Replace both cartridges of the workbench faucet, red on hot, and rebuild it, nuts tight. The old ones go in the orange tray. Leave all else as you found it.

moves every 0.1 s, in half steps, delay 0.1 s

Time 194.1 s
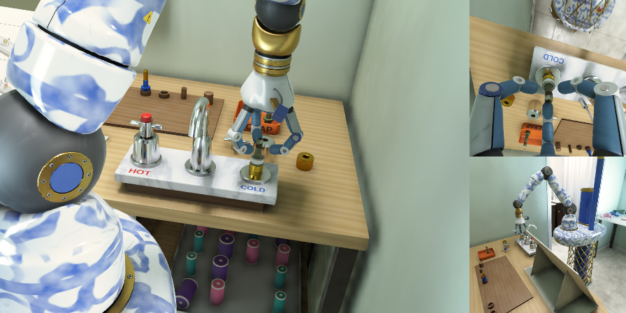C531 R520609429500600500407500538035t500475633i522513633m478512633e495490376

R500528500t500505500
R498514499t500504500i496498500m505497500
Rt500503500i495498500m505497500
Rt500503500i495498500m505497500
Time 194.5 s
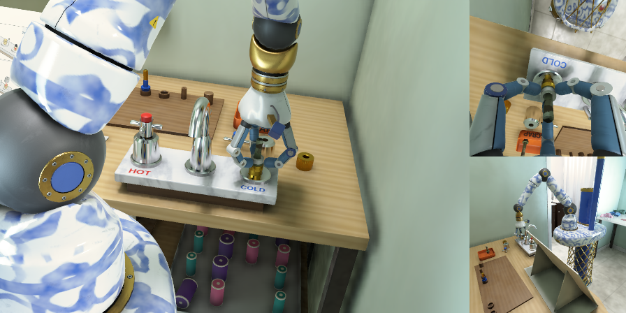C531 R520613429500600500407500538023t500480633i517510633m484509633e497492377

Rt500503500i495498500m502499500
Rt500500499i498499498m502499498
Rt500502498i496497497m505497496
hold
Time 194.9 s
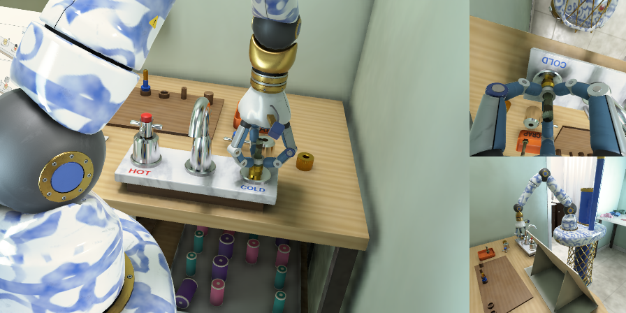C531 R520613429500600500407500538020t500481632i516509633m485508632e496492377

Rt500501499i498498498m504499498
hold
hold
R502488499
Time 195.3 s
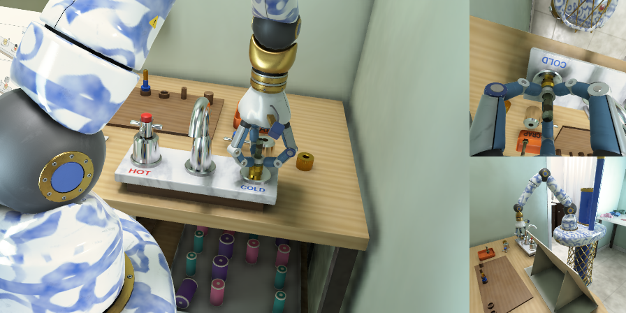C531 R520613429500600500407500538020t500481632i516509632m486508632e496492377

R501472498m503498498
R500450500
R500434500i497499499
R504436501
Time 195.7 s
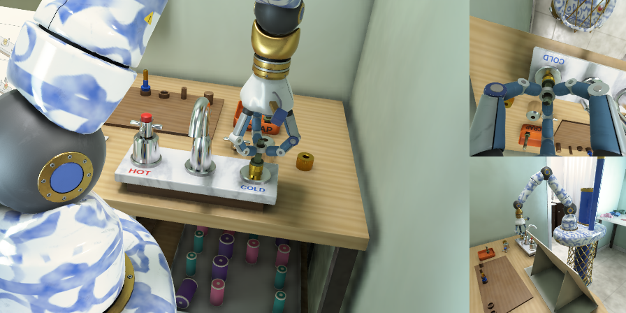C531 R520604429501600500407501538020t500481632i516509632m485508632e493488373

R511448503500498500500i497499498
R525474507499492502500t500502498
R541498510499484502500i496498498m504498498
R561526514500478500500
